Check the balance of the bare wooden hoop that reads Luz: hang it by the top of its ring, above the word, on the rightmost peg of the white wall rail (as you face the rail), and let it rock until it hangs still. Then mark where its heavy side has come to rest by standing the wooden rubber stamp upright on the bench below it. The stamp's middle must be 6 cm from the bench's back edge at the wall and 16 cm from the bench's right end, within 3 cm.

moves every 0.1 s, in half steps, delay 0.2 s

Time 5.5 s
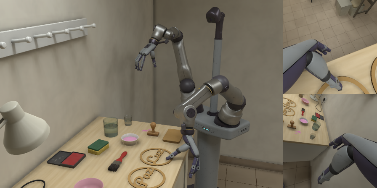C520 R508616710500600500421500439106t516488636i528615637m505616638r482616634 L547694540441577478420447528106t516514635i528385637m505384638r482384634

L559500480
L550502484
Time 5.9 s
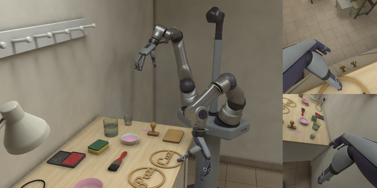C520 R508616710500600500421500439106t516488636i528615637m505616638r482616634 L560694535441577478420447528106t517512636i528385637m506384638r482384634

L522500491t500499500
L511500495t500501500
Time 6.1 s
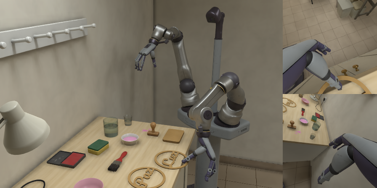C520 R508616710500600500421500439106t516488636i528615637m505616638r482616634 L564694534441577478420447528106t517511636i528385637m505384638r482384634

L504500499
hold
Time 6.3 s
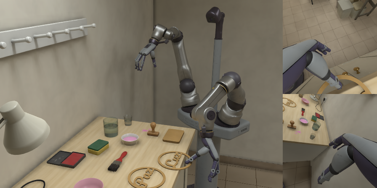C520 R508616710500600500421500439106t516488636i528615637m505616638r482616634 L566694533441577478420447528106t517511636i528385637m506384638r482384634

hold
L500490500
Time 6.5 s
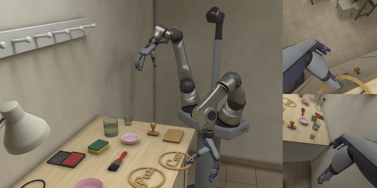C520 R508616710500600500421500439106t516488636i528615637m506616638r482616634 L567694533441578478420447528106t517512636i528385637m505384638r482384634

L498482500500500502500t500497501i500503501m500503500r500503500
L496484501504500509500t500494502i500502501m500501500r500504500
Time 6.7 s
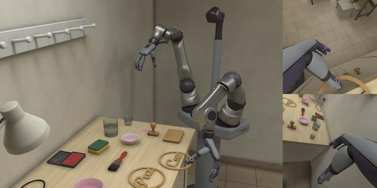C520 R508616710500600500421500439106t516488636i528615637m506616638r482616634 L567694533441578478420447528106t516512636i528385637m506384638r482384634

L495492503508502517500t500488503i500504501m500502500r501506500
L493502506509504522500t500494500i500503500m500504500r500503500
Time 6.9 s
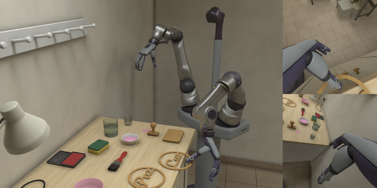C520 R508616710500600500421500439106t516488636i528615637m506616638r482616634 L566692533440577478421446528106t517511636i528386638m505386638r482386634

L491506506511504528500t500494499i499506500m500508500r501507500
L492508508514506532500t500494499i499510500m500512500r501510500
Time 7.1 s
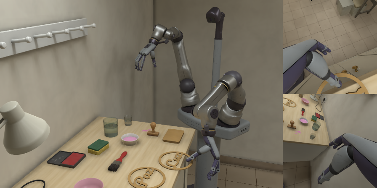C520 R508616710500600500421500439106t516488636i528615637m506616638r482616634 L565691534434573481425439526100t517504638i528389638m506386638r483389634

L490506509516506535500t500497499i499511500m500512500r501512500
L492506508516506535500t500493500i499511500m500512500r501512500
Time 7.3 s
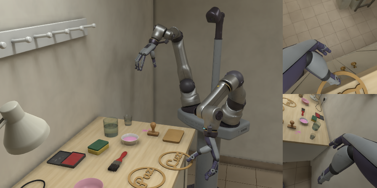C520 R508616710500600500421500439106t516488636i528615637m505616638r482616634 L564692535426566485433430525093t517501637i528392638m505391638r483392634

L492504508517506537500t500493500i499510500m500512500r501511500
L492500510517506537500t500488500i499510500m500512500r501512500
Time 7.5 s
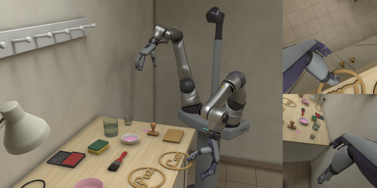C520 R508616710500600500421500439106t516488636i528615637m505616638r482616634 L562692536416553492446418521080t517497637i527401638m506401638r484402634

L492500510517506537500t500488500i499510500m500512500r501511500
L494498510517508537500t500489500i499511500m500512500r501511500
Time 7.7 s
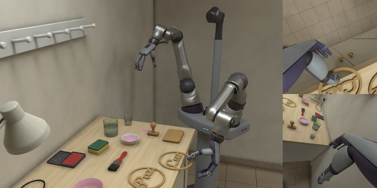C520 R508616710500600500421500439106t516488636i528615637m505616638r482616634 L561692537411544495456412517070t517493637i526406638m505407638r484407634

L496498507515508536500t500490500i499512500m500511500r501506500
L497496507514506534500t500490500i499513500m500507500r500505500
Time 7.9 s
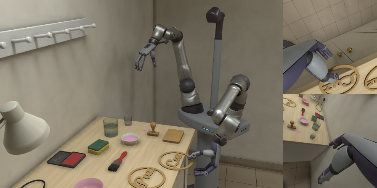C520 R508616710500600500421500439106t516488636i528615637m505616638r482616634 L560691538405532499469406512056t517485637i526412638m505414638r485414634

L500496508513506530500t500490500i499507500m500505500r501507500
L501494506512504526500t500490500i499507500m500505500r501510500
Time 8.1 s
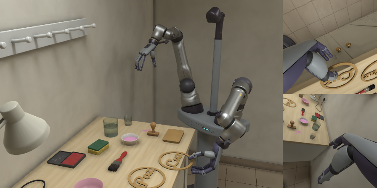C520 R508616710500600500421500439106t516488636i528615637m505616638r482616634 L560690539402519503481402508043t517480637i525420638m506421638r486419634

L501498504509504520500t500495500i500505500m500505500r500505500
L500500502505502513500t500496500m500505500r500505500
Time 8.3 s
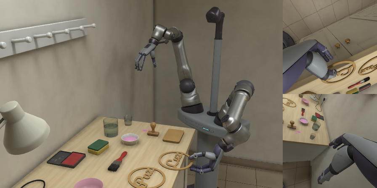C520 R508616710500600500421500439106t516488636i528615637m505616638r482616634 L560689540400508505492400504033t517474637i525425638m505424638r486423634

Lt500498499i500503499m500501499
Lt501490498i499507498m500503499
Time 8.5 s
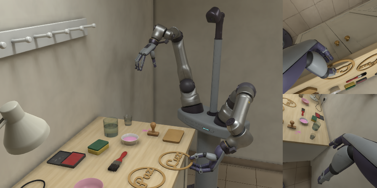C520 R508616710500600500421500439106t516488636i528615637m505616638r482616634 L559689540400501506499400501025t517470637i524429638m506427638r486427634

Lt500499500i500501500m500501500
Lt500494499i500504499m500503500
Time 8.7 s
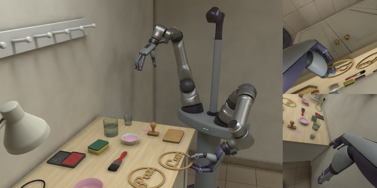C520 R508616710500600500421500439106t516488636i528615637m505616638r482616634 L560688540400500506500400500022t517468637i524431638m505429637r486429634

Lt499503501i500497501m500500501
hold
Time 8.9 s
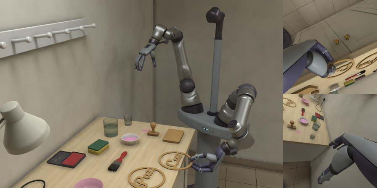C520 R508616710500600500421500439106t516488636i528615637m505616638r482616634 L560689540400500506500400500015t517464636i524434637m505431637r486430634

hold
L499502502
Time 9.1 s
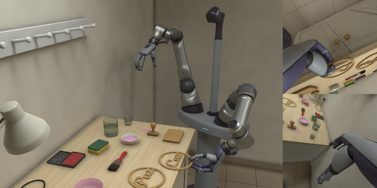C520 R508616710500600500421500439106t516488636i528615637m505616638r482616634 L560689540400500506500400500018t517466636i524432638m505430638r486430634

Li500499500
L500500500
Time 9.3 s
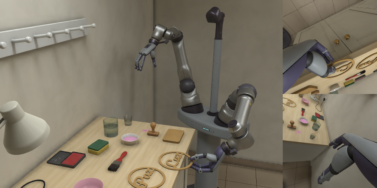C520 R508616710500600500421500439106t516488636i528615637m506616638r482616634 L559689541400500506500400500019t517467637i524431638m506430638r486430634

hold
Lt500495500i499506500m500506500r500506500
hold
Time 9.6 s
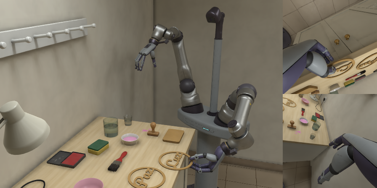C520 R508616710500600500421500439106t516488636i528615637m505616638r482616634 L559689541400500506500400500020t516467637i524430638m505430638r486430634

Lt500495500i499506500m500506500r501506500
Lt500495500i499506500m500506500r501506500
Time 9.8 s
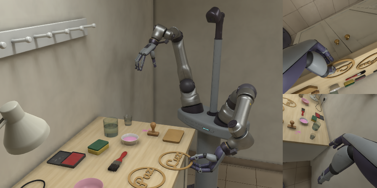C520 R508616710500600500421500439106t516488636i528615637m506616638r482616634 L559689541400500506500400500011t517463637i524436638m506435638r487435634

Lt500496500i499506500m500506500r501506500
Lt500495500i499506500m500506500r501506500
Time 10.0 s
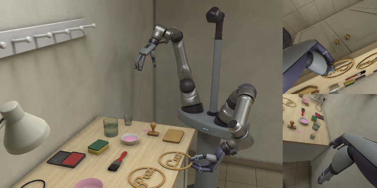C520 R508616710500600500421500439106t516488636i528615637m506616638r482616634 L559689541400500506500400500007t517461637i523438638m505437638r487437634

Lt500495500i500504500m500505500r500504500
Lt500495499i500503499m500501499r501506500
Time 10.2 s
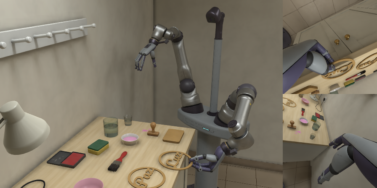C520 R508616710500600500421500439106t516488636i528615637m506616638r482616634 L560689541400500506500400500002t517460637i523441639m505441638r488441634

Lt501488496i500506497m500502498
Lt502480492i499510495m500504496r500504498
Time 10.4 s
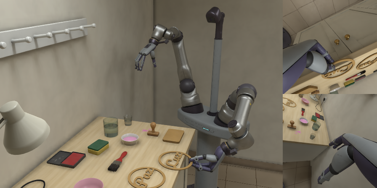C520 R508616710500600500421500439106t516488636i528615637m506616638r482616634 L559689541400500506500400500001t517459638i523442639m506442638r488443635

Lt502480492i499511495m500505497r500505498
Lt502480492i499513495m500506497
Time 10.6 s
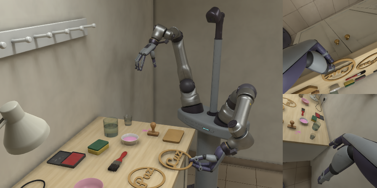C520 R508616710500600500421500439106t516488636i528615637m506616638r482616634 L559689541400500506500400500000t517457637i523442638m506442637r488444635

Lm500506498r500504498
Lr500505498
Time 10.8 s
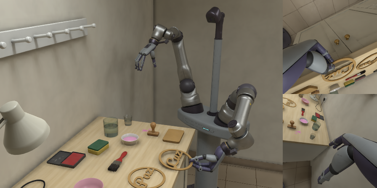C520 R508616710500600500421500439106t516488636i528615637m506616638r482616634 L559689541400500506500400500000t517457637i523442638m505443637r488444635

hold
R498496492498504499500t500505501i499495501m500494500r500495500 L500488500
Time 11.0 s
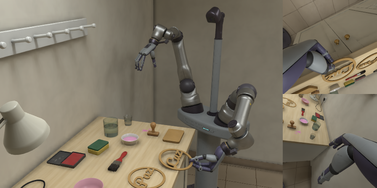C520 R508616710500600500421500439106t516488636i528615637m505616638r482616634 L559689541400500506500400500000t517458637i523442638m506443638r488444634

R495492481490512494500t500511501i499489501m500489500r501489500 L500468502
R493486469486520491500t500511501i499487500m500488500r501488500 L494446510502500501500
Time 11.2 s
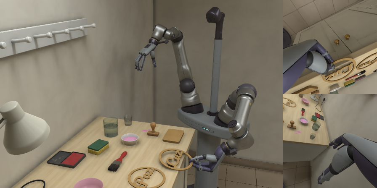C520 R508616710501600499420500440106t516489636i528614638m506615638r482615634 L560688541400500506500400500000t517458637i523442638m506443638r488445634

R489482463481524490500t500512500i499489500m500488500r501489500 L483430523505498505500
R490480457479528489500t500511500i499490500m500488500r501489500 L471426542511496510500
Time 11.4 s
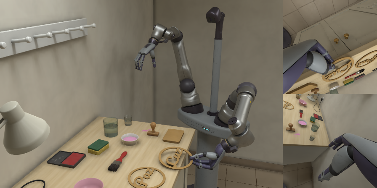C520 R507614705505600492415500448088t517499637i527603638m505605638r483605634 L559680542400499506501400499000t517458637i523442638m505444637r488446634

R490480457479528489500t500511500i499489500m500488500r501488500 L458434559515496513500
R490480457481528488500t500512500i499490500m500488500r501489500 L452442569516494517500
